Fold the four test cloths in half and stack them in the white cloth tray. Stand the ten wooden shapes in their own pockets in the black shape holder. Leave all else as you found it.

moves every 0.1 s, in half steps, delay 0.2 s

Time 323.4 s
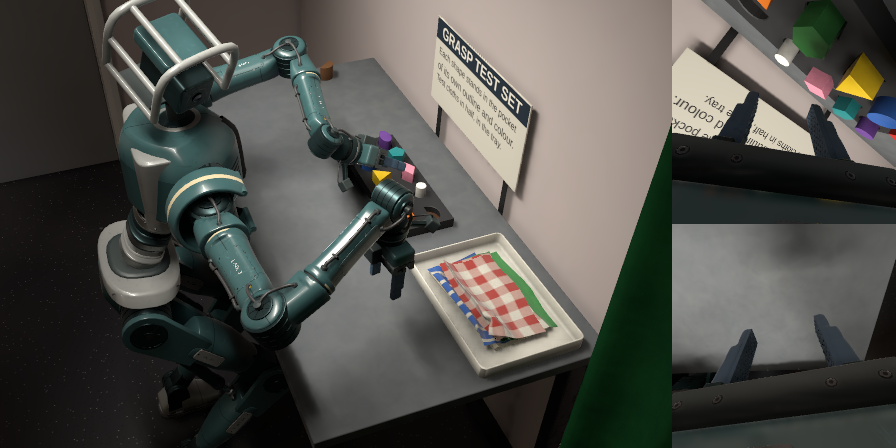C541 R526772520500600500550500414065e474748473 L537780632577555533441542569055e472738684

L482500563470476496497
L482500563470476496500
L482500563471476497500
L482502563471474497500
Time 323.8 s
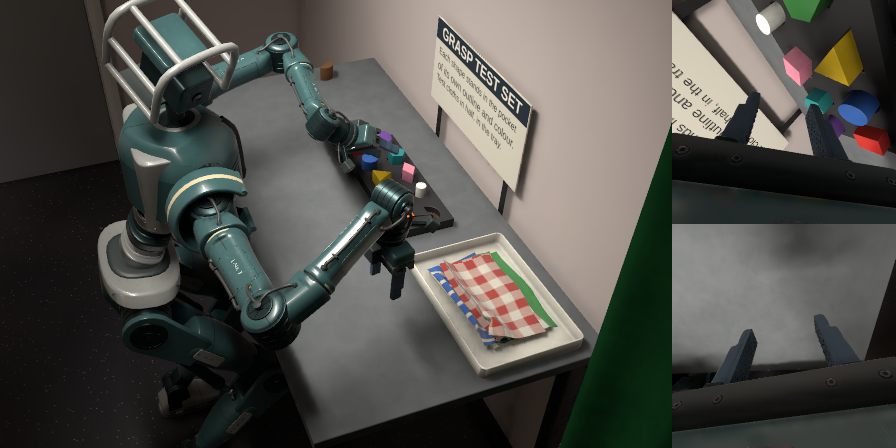C541 R526772520500600500550500414065e474748473 L533780645573560533432557547052e465742697

L483502564471472497500
L482502563471472497500e461508541
L482502563473472496500
L482502563474472497500
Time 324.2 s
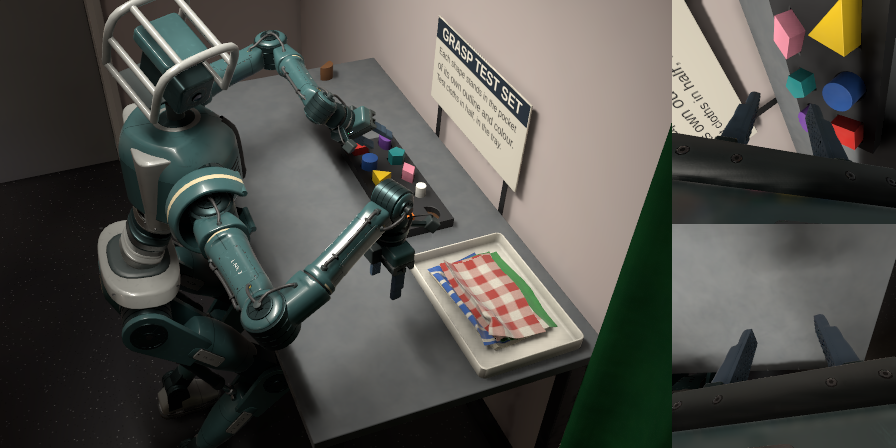C541 R526772520500600500550500414065e474748474 L530781658568565533427566520052e457745707

L482502563473472498500
L483502564473472498500
L482502563474472497500
L482504563475470495500
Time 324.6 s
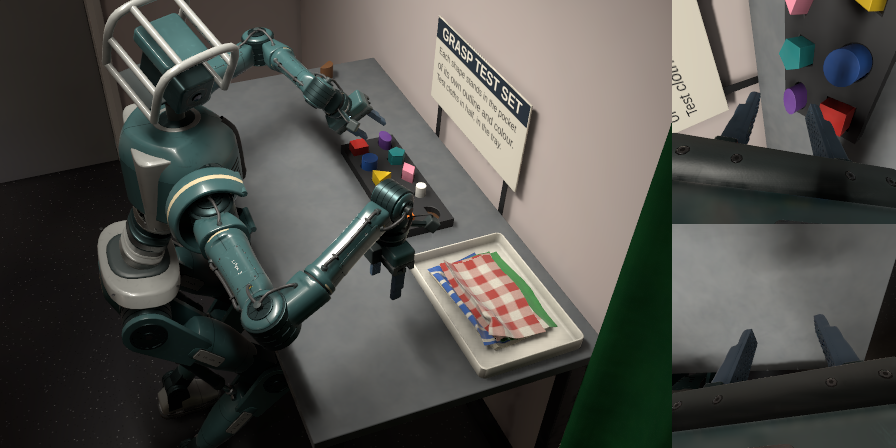C541 R526772520500600500550500414065e474748474 L526781671563570533428569492052e448748715

L482502563475470495500
L482502563476470498500
L482502563476470498500
L482502563477468497500
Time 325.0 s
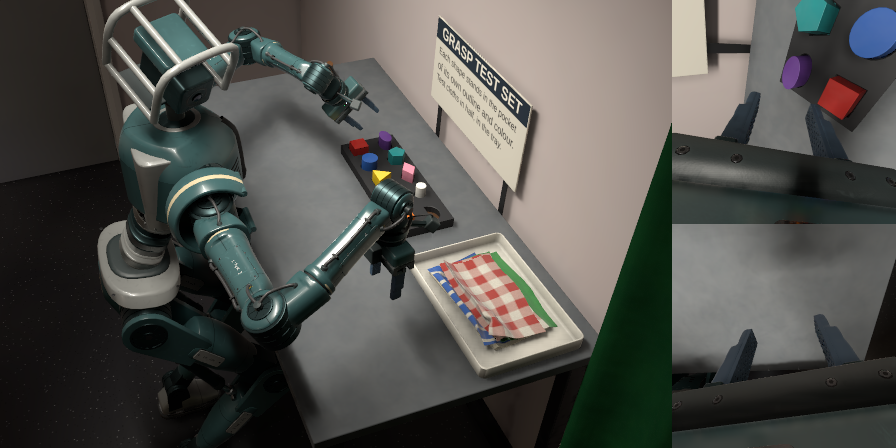C541 R526772520500600500550500414065e474748474 L522781684558575532434567465052e438750720

L482502563477468497500e459500518
L482502563477468497500e456498518
L483502564478468498500
L482502563478468498500
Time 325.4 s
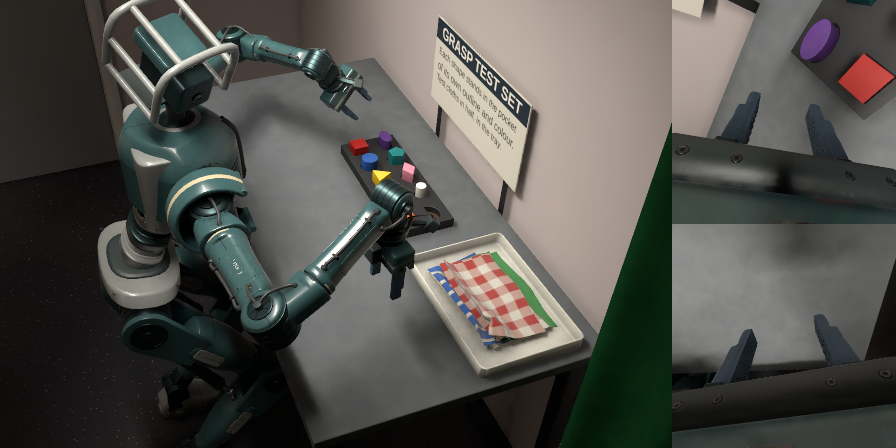C541 R526772520500600500550500414065e474748474 L518782697553579532447560440052e430751724

L481502564478468498500
L481502564480468496500
L482502563481466498500
L482502563481464498500
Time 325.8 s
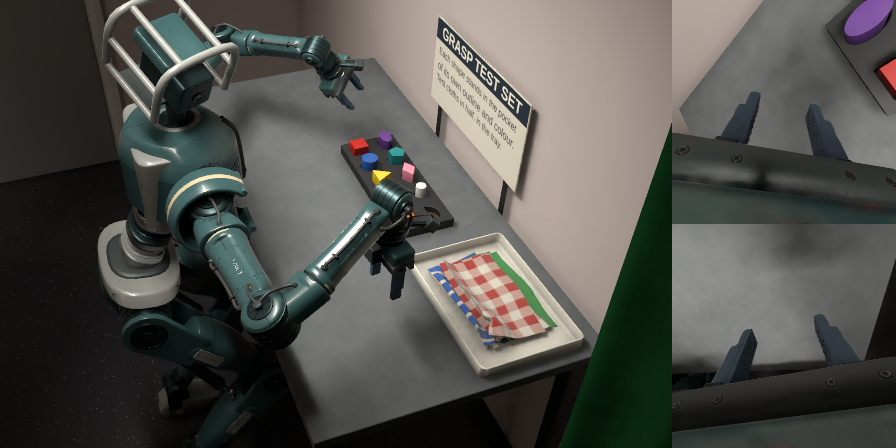C541 R526772520500600500550500414065e474748474 L515782709548582531461551423052e424752726

L483502561481466498500
L482502563481466498500
L482502563484466497500
L482502563484464497500
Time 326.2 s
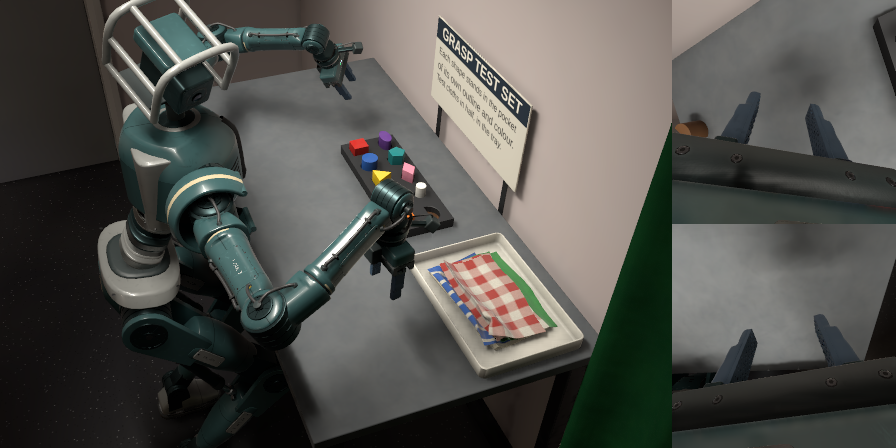C541 R526772520500600500550500414065e474748474 L511782722542586530483540410052e419752727

L482502563484464497500
L482502563483464499500
L482502563484464497500e490492502
L482502563486464499500
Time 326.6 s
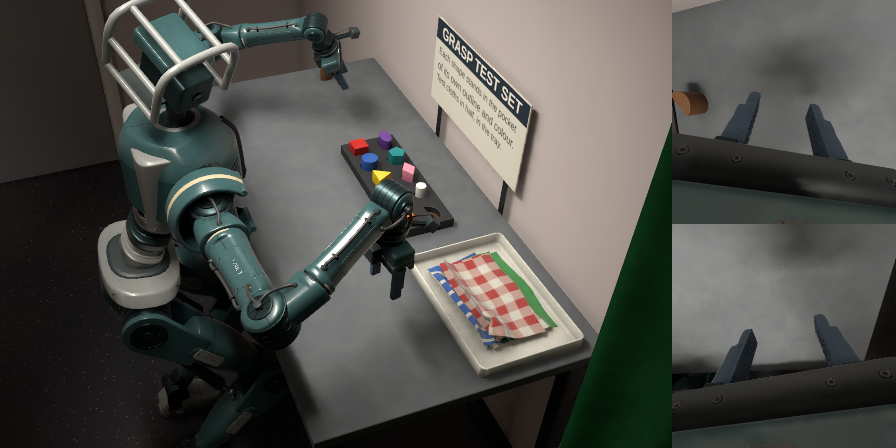C541 R526772520500600500550500414065e474748474 L507783736535589529511527404052e415753728

L482502563487464497500
L482504563486464499500
L482506563487464500500
L482506563488464498500
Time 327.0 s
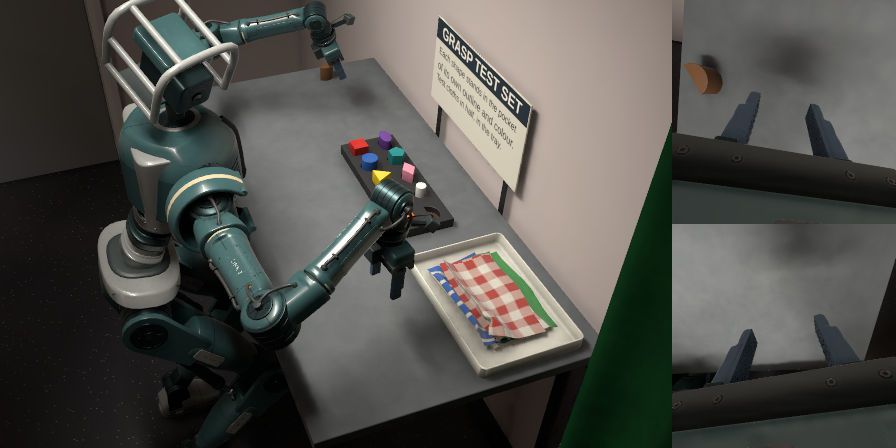C541 R526772520500600500550500414065e474748473 L504783748530591528533517407052e414752728

L482506563488462498500
L480506562490462500500
L482504560490462500500
L483504561491462498500
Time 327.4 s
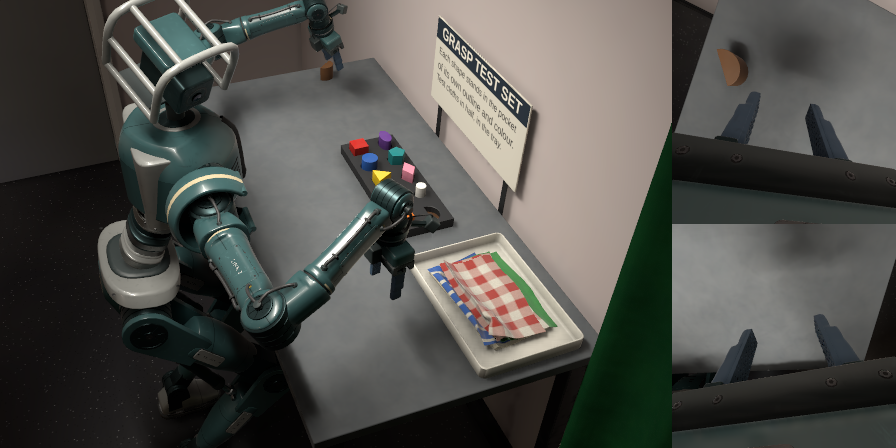C541 R526772520500600500550500414065e474748473 L500785762523594526559508420052e417752728

L483506561491464498500
L484506554491468498500
L487504544493472499500
L492502532494480501500
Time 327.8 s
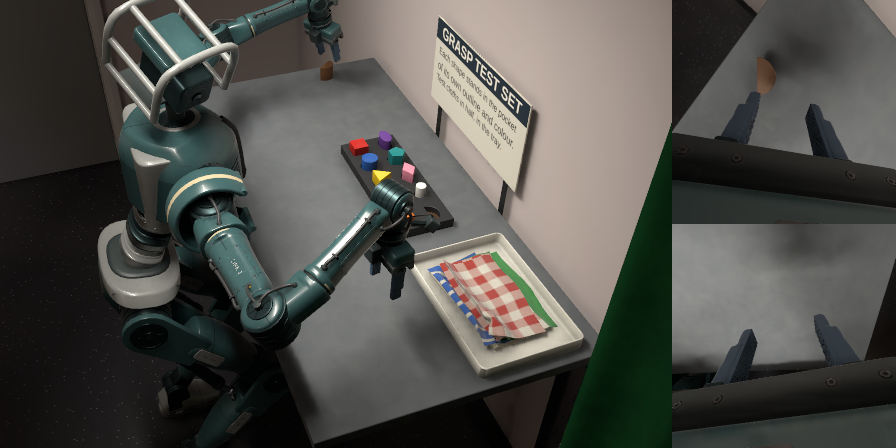C541 R526772520500600500550500414065e474748473 L496786775517596524578502437052e422751727

L493502521497486500500
L495500512
hold
hold
